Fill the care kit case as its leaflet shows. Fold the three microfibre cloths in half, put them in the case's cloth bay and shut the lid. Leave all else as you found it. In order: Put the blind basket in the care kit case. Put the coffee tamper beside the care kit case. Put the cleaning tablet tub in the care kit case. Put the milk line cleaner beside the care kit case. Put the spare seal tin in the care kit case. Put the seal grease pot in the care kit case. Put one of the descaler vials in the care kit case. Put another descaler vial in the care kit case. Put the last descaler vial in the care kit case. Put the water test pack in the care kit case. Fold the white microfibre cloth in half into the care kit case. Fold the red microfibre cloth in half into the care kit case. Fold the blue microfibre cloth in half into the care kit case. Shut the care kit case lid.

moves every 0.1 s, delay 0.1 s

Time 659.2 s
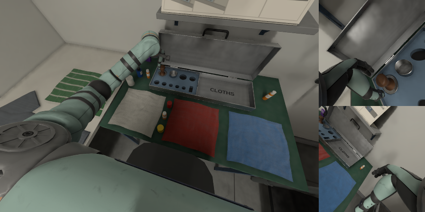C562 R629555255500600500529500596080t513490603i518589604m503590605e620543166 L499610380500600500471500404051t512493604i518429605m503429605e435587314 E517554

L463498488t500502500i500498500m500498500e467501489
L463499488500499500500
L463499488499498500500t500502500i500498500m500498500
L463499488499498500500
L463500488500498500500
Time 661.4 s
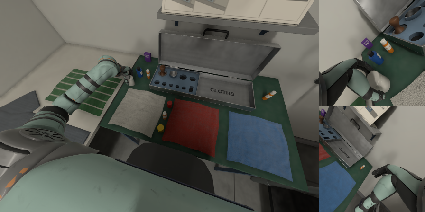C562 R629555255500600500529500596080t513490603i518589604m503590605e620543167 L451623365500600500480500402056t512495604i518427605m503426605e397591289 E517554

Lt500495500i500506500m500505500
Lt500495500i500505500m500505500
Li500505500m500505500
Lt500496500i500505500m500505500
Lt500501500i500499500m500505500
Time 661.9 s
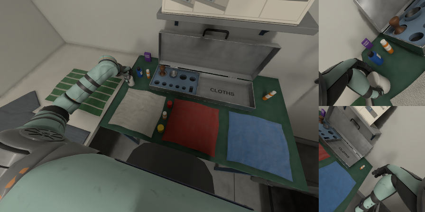C562 R629555255500600500529500596080t513490603i518589604m503590605e620543167 L452623365500600500480500402041t513488604i518435605m503433605e397591289 E517554

Lm500505500
Lt500499500i500500501m500499500
Lt500493500i500504500m501500500
Lt501488498i500507499m500501499
Lt501487498i500508498m500504499
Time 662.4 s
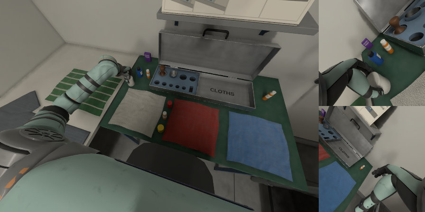C562 R629555255500600500529500596080t513490603i518589604m503590605e620543167 L452623365500600500480500402039t513487605i518436605m504435605e397591289 E517554

Lm500505499
Lt500488498i499509499m500506499
hold
hold
L499492499i500508499
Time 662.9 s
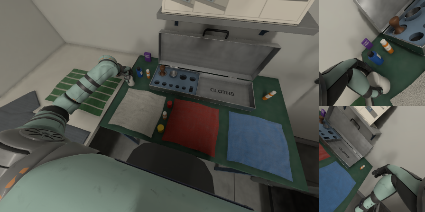C562 R629555255500600500529500596080t513490603i518589604m503590605e620543167 L452623365500600500480500402037t513486604i517437605m503436605e397591289 E517554

L500484499
L502478499
L505475498
L514478495500501500500
L525485491500503500500
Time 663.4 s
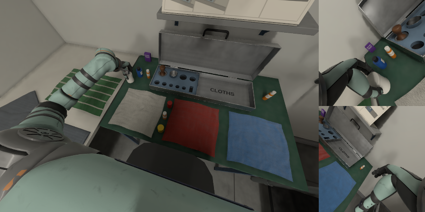C562 R629555255500600500529500596080t513490603i518589604m503590605e620543167 L455613365500600500480500402037t513486604i518437605m503436605e397587293 E517554

L533491489500504500500e517507513
L536495488500504500500
L538496488500503499500
L538496488500503499500
L537497491500504500500
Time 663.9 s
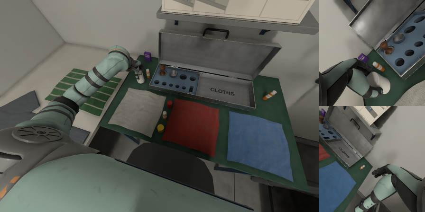C562 R629555255500600500529500596080t513490603i518589604m503590605e620543167 L475610358500600500473501404037t513486604i518437605m503436605e407590300 E517554

L537497495500505500500
L537498501499505500500
L537499506500505500500
L537499509500505499500
L537498509500505499500
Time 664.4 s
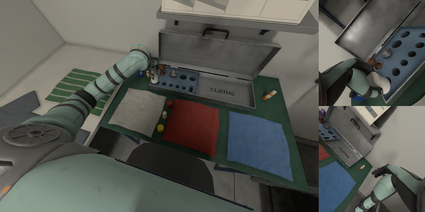C562 R629555255500600500529500596080t513490603i518589604m503590605e620543167 L496610360500600500464499407037t512486604i518437605m503436605e424591308 E517554

L537498510501505499500
L537499510501505499500
L537499510500505500500
L537498510500505500500
L537498511501505499500
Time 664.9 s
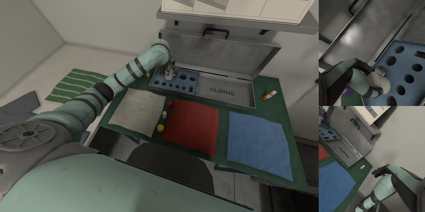C562 R629555255500600500529500596080t513490603i518589604m503590605e620543166 L517610365499600499456499410037t512486604i518437605m503436605e442588314 E517554

L536499511501505499500
L535500510500505499500
L532501508500505499500
L520506506501503499500
L508511503501501499500
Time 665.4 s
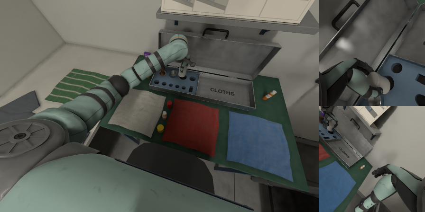C562 R629555255500600500529500596080t513490603i518589604m503590605e620543166 L534612370499600499448499414037t513486604i518437605m503436605e456583316 E517554

L501511501
L498507500
hold
L499499499t502488499
hold
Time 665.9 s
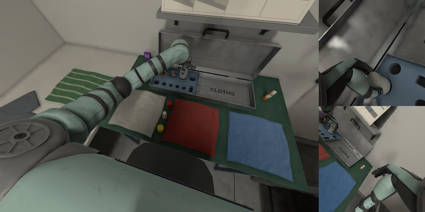C562 R629555255500600500529500596080t513490603i518589604m503590605e620543166 L536616371500600500448500415037t513486604i518437605m503436605e459584316 E517554

hold
hold
hold
L498498500
hold
L498498499t500487498
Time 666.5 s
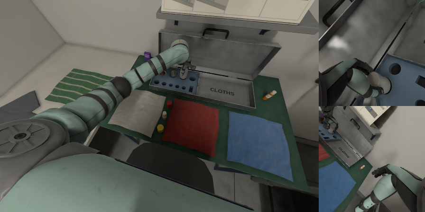C562 R629555255500600500529500596080t513490603i518589604m503590605e620543166 L535616371500600500448500415037t514487605i518437605m503436605e458584316 E517554

hold
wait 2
L500499499
L500500499500500501500
L500500500
L499500500
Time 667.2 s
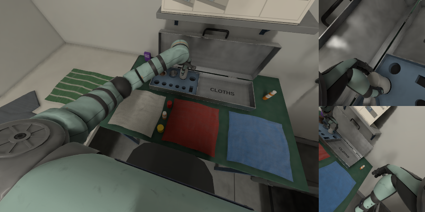C562 R629555255500600500529500596080t513490603i518589604m503590605e620543166 L536617371499600500448499415037t513487605i518437605m503436605e459584316 E517554

L499501499
L499502499
L499503499
L499504499
L499506499
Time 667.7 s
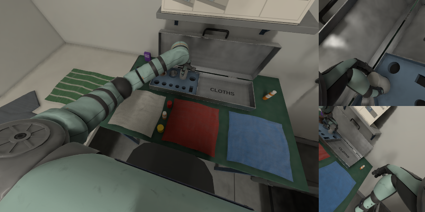C562 R629555255500600500529500596080t513490603i518589604m503590605e620543166 L536619371499600500448499415037t513487605i518437605m503436605e459585315 E517554

L499506499
hold
Lt499487498m501504499
hold
hold
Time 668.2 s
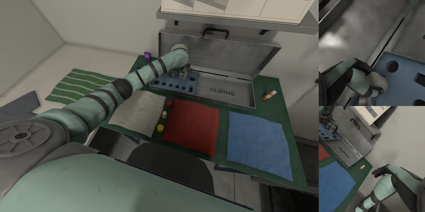C562 R629555255500600500529500596080t513490603i518589604m503590605e620543166 L536621371499600500448499415037t512487605i518437605m504436605e459585315 E517554

Lt500494499i499504499m500503499
Lt501500500i499500500m499500500
Lt501501500i500499500m499499500
Lt501501500i500498500m500498500
L499499499t501502500i501498500m500498500
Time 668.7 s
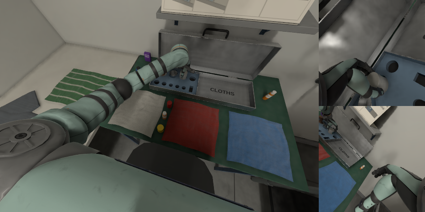C562 R629555255500600500529500596080t513490603i518589604m503590605e620543166 L536621371499600500448499415041t513488605i518435605m503434605e459585315 E517554

Lt500503500i500497500m500497500
Lt500506500i500493500m500493500
Lm500494500
hold
Lt500501500
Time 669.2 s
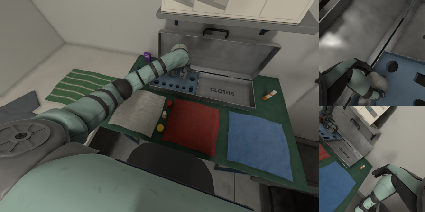C562 R629555255500600500529500596080t513490603i518589604m503590605e620543166 L536621371499600500448499415054t513494605i518428605m503427605e459585315 E517554

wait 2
L498492499
L498484499
L498477499
L495474499i500501500
L484477499500498500500i499500500
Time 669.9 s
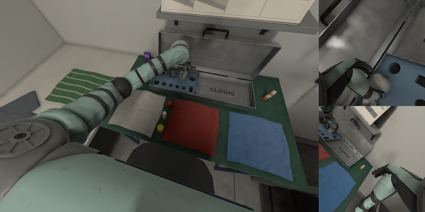C562 R629555255500600500529500596080t513490603i518589604m503590605e620543166 L535614371499600500448500415054t513494605i518428605m503427605e458583316 E517554

L473484499500495500500i500501500
L464491498500493499500i500499500m500501500
L458495497500492499500t500501500i501500500m501500500
L456497497500492500500t500496500i500503500m500502500
L457497497500493500500t500499500i500501500m500501500
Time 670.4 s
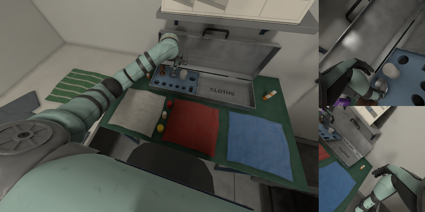C562 R629555255500600500529500596080t513490603i518589604m503590605e620543166 L518608370500600500458501409054t513494605i518428605m503428605e443587315 E517554

L457498500499493500500t500497500i500502500e468502495
L457499503499493500500t500501500i500499500
L457500508500494501500
L458500511500496501500
L459499513500496500500
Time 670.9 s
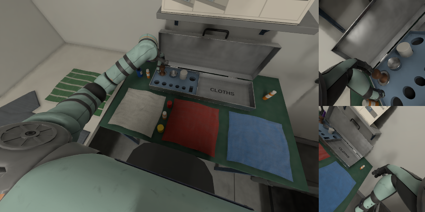C562 R629555255500600500529500596080t513490603i518589604m503590605e620543167 L495608372500600500469500405051t513493605i518429605m503429605e426588312 E517554

L459500513500495500500
L459500512500496500500
L460500512500496500500
L461502512500495500500
L465506511500496500500
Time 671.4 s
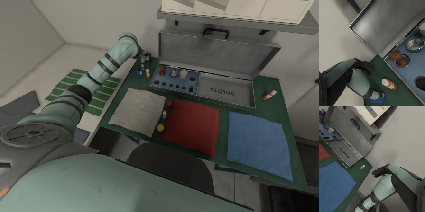C562 R629555255500600500529500596080t513490603i518589604m503590605e620543167 L473609380500600500477500403052t513493605i518429605m503429605e414586308 E517554

L476515507
L487523503500499501500
L495524501
L499521499
L500514499
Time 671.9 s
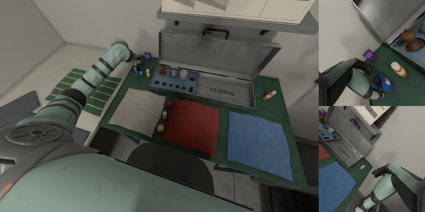C562 R629555255500600500529500596080t513490603i518589604m503590605e620543167 L464620383500600500480500402052t513493605i518429605m503429605e412589304 E517554

L500507499
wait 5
L500499499
hold
hold
hold
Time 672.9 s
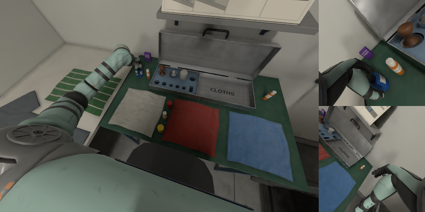C562 R629555255500600500529500596080t513490603i518589604m503590605e620543167 L464623383500600500480500402052t513493605i518429605m503429605e412590304 E517554

L500498500i500501500
L501499500t500496500i500503500m500502500
Lt500499500i500502500
Lt500496500i500505500m500505500
L499498499t500496500i500505500m500505500
Li500505500m500505500
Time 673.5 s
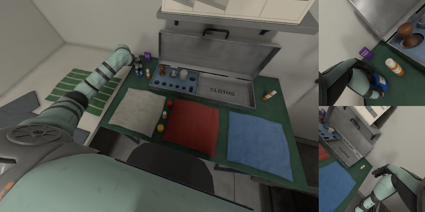C562 R629555255500600500529500596080t513490603i518589604m503590605e620543167 L465623383500600500480500402044t513490605i518433605m503433605e413590304 E517554

Lt500496500i500505500m500505500
Lt500496500i500505500m500505500
Lt500496500i500505500m500505500
Lt500496500i500505500m500505500
Lt500495500i500505500m500505500
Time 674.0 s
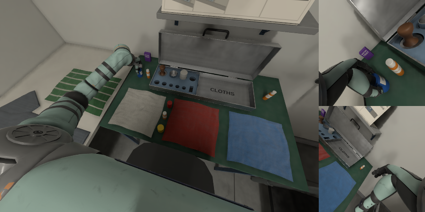C562 R629555255500600500529500596080t513490603i518589604m503590605e620543167 L465623383500600500480500402033t513485605i518440606m503439605e413590304 E517554

Lt500498500i500501500m500501500
Lt500493498i500503499m500501499
Lt500488497i499506498m500502498
Lt501486497i499508498m500503499
Li499509498m500505499
hold
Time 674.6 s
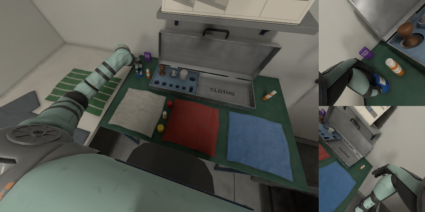C562 R629555255500600500529500596080t513490603i518589604m503590605e620543167 L465623383500600500480500402031t513484604i517441605m503440605e413590304 E517554

hold
L499492499i500508498
L500485498
L501481493
L502479486500501500500
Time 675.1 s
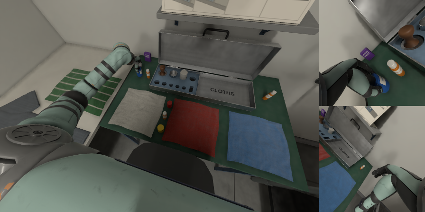C562 R629555255500600500529500596080t513490603i518589604m503590605e620543166 L465619382500600500480500402030t513484604i518441605m503440605e412588304 E517554

L504480477500502500500
L507483470500503500500
L513487471500504499500
L519490476500504499500
L527494482499504500500
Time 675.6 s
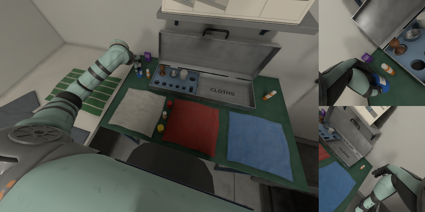C562 R629555255500600500529500596080t513490603i518589604m503590605e620543167 L470611369500600501475501403030t513484604i518441605m503440605e408588302 E517554

L533497487499504500500
L535498488500504500500
L536498488500504500500
L536498489500505500500
L535498489500505499500
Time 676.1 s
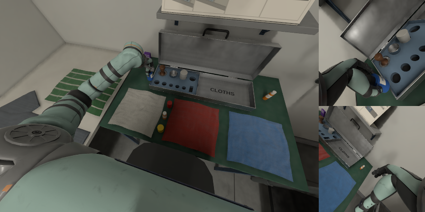C562 R629555255500600500529500596080t513490603i518589604m503590605e620543167 L489610362500600500468500405030t513484604i518441605m503440605e420590307 E517554

L535498489500504499500
L535499490500504500500
L536499492500505500500
L536499493500505499500
L536499495500506499500
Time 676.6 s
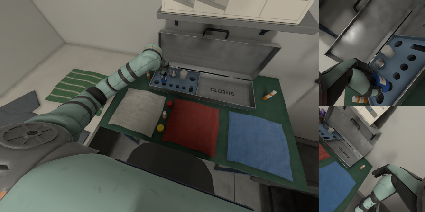C562 R629555255500600500529500596080t513490603i518589604m503590605e620543167 L509610357500600500459500409030t513484604i518441605m503440605e435591311 E517554

L536499497500506500500
L537500497500506500500
L537500497500506499500
L536499498500506499500
L535499499501506499500
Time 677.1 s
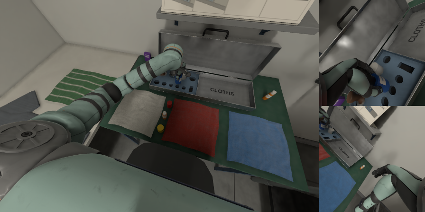C562 R629555255500600500529500596080t513490603i518589604m503590605e620543167 L530611356500600500449499414030t513484604i518441605m503440605e452589314 E517554

L533500504501505499500t500488498
L529500511500504499500
L524500519
L520501524
L513504520
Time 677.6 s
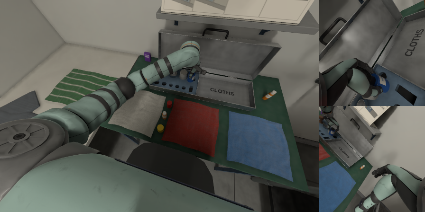C562 R629555255500600500529500596080t513490603i518589604m503590605e620543167 L547612362500600499443499418030t513484604i518441605m503440605e467581315 E517554

L507506512
L502506505
L499505501
hold
hold
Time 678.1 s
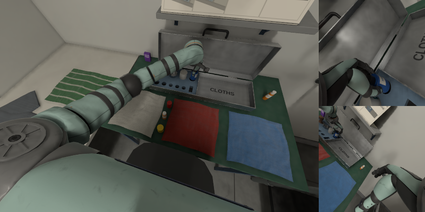C562 R629555255500600500529500596080t513490603i518589604m503590605e620543166 L550616366500600500443500418030t513484604i518441605m503440605e470580315 E517554

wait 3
L498498499
hold
L498498500
hold
hold
L499499499
L499500499
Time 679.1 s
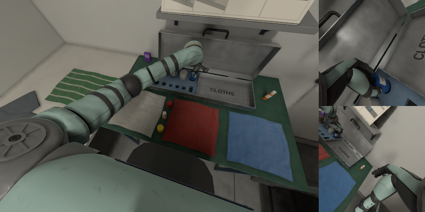C562 R629555255500600500529500596080t513490603i518589604m503590605e620543166 L550616367500600500443500418030t513484604i518441605m503440605e470580314 E517554

L498501499
L498501499
L499501499
L499501499
L499503499
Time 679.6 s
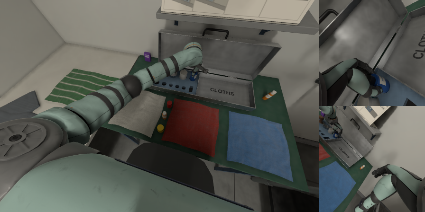C562 R629555255500600500529500596080t513490603i518589604m503590605e620543166 L550618367500600500443500418030t513484604i518441605m503440605e470581314 E517554

L499505499
L499505499
L499505499
hold
hold
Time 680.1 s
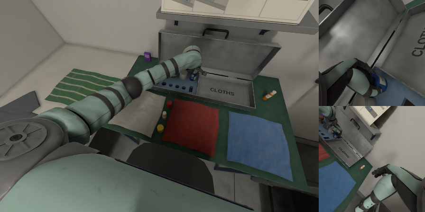C562 R629555255500600500529500596080t513490603i518589604m503590605e620543166 L550621367500600500443500418030t513484604i518441605m503440605e470582313 E517554

hold
L498499499t500494499i500504499m501503499
Lt501500500i500501500m500501500
Lt500501500i500499500m500499500
L499498500t500501500i500498500m500498500
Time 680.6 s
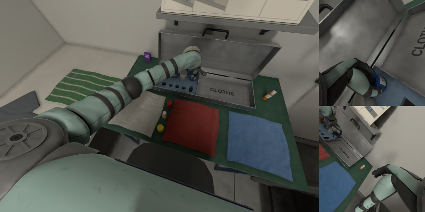C562 R629555255500600500529500596080t513490603i518589604m503590605e620543167 L550621367500600500443500418033t513486604i518441605m503440605e470582314 E517554

Lt500502500i500497500m500497500
Lt500502500i500497500m500497500
Lt500506500i500492500m500492500
Lt500504500
hold
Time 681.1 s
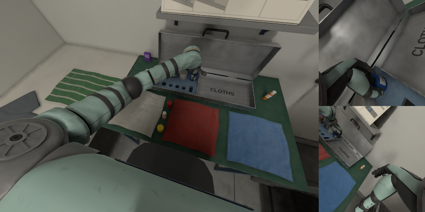C562 R629555255500600500529500596080t513490603i518589604m503590605e620543167 L550621367500600500443500418044t513490604i518433605m503433605e470582314 E517554

hold
hold
hold
L499492499
L498485499
L498478498
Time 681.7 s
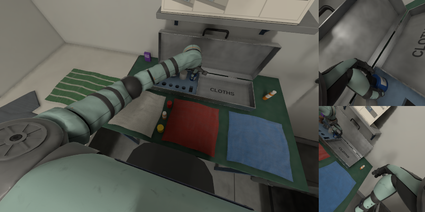C562 R629555255500600500529500596080t513490603i518589604m503590605e620543166 L550619367500600500443500418047t513491604i518431605m503431605e470581314 E517554

L496474496t500499500m500501500
L488479487
L480486477
L474494470e472516498
L471500466t500498500i500501500
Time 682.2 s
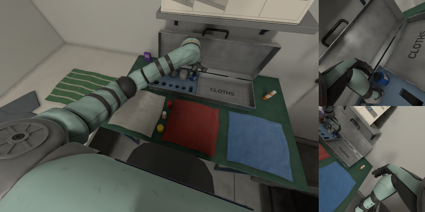C562 R629555255500600500529500596080t513490603i518589604m503590605e619543167 L543610358501600500444501417046t513490604i518431605m503431605e460585315 E517554

L470502465t500499500
L470502465
L469503464m500501500
L469503464m501500500
L470503464i500501500m500501500
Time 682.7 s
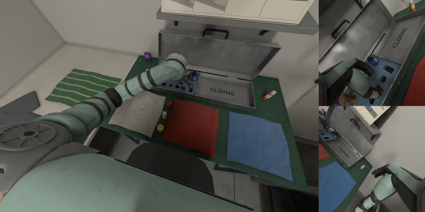C562 R629555255500600500529500596080t513490603i518589604m503590605e620543167 L526612339501600501444501417044t513489604i518432605m503432605e444596309 E517554

L470503465
L471504466t500495500i500503500m500502500
L473506468t500499500i499500500m500501500
L480514477
L488522486i500499500
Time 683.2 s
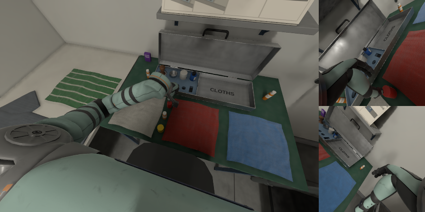C562 R629555255500600500529500596080t513490603i518589604m503590605e620543167 L513616323501600500444501417041t513487604i517433605m503433605e431603300 E517554

L494523493
L498520498500500501500
L499515500
L499508499
hold
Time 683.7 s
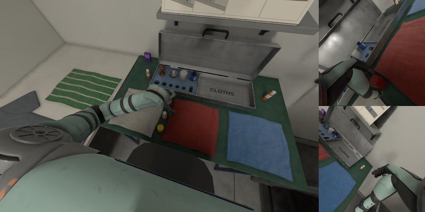C562 R629555255500600500529500596080t513490603i518589604m503590605e620543167 L511626321500600500444500417042t513488604i518433605m503433605e427605296 E517554

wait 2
L499499500t500499500i500501500
Lt500494500i500503500m500502500
L499499500t500498500i500502500
L499499500t500495500i500505500m500505500
Lt500496500i500505500m500505500
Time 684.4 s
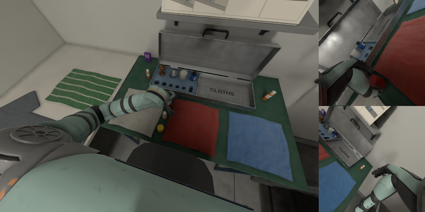C562 R629555255500600500529500596080t513490603i518589604m503590605e620543167 L511626321500600500444500417037t513485605i518435605m503435605e427605296 E517554

Li500505500m500505500
Lt500496500i500505500m500505500
Lt500496500i500505500m500505500
Lt500496500i500505500m500505500
Lt500496500i500505500m500505500
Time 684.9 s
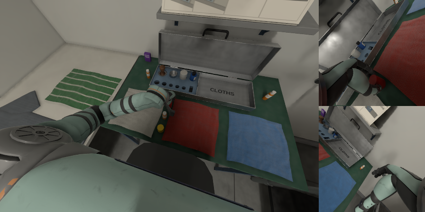C562 R629555255500600500529500596080t513490603i518589604m503590605e620543167 L511626321500600500444500417024t513479605i518443605m503443605e427605296 E517554

Lt500501500i500501500m500505500
Lt500497499i500502499m500501499
Lt500492498i500504499m500501499
Lt501488497i500505498
Lt500491498i500504499
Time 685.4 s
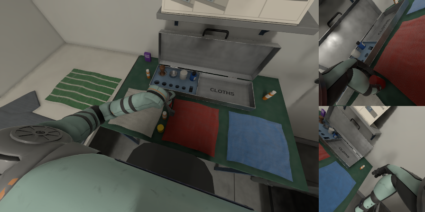C562 R629555255500600500529500596080t513490603i518589604m503590605e620543167 L511626321500600500444500417022t513479604i518445605m503444605e427605296 E517554

Li499505499m500503499
hold
hold
L499492500
L499485501t501492499
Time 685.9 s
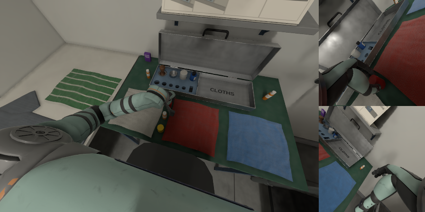C562 R629555255500600500529500596080t513490603i518589604m503590605e620543167 L511625321500600500444500417021t512478604i517444605m503444605e428605296 E517554

L499478502t501491498i500506498e504493510
L499474504m501504499
L497476511500499500500
L495481519500497500500
L494489527500495500500t501490498
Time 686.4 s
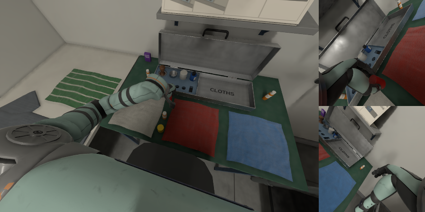C562 R629555255500600500529500596080t513490603i518589604m503590605e620543167 L511615325500600500445500417021t513478604i518445605m504444605e430602301 E517554

L493496532500494500500
L492499534500494499500i500506499
L492498534501495499500t502489497
L492498534501495500500
L492499534501494500500i499507498
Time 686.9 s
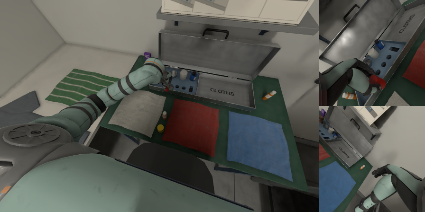C562 R629555255500600500529500596080t513490603i518589604m503590605e620543167 L507613345500600500454500411020t513477604i518444605m504444606e429596306 E517554

L493500533501494500500
L494503530500495500500
L495508518500497500500
L497513507
L498511501
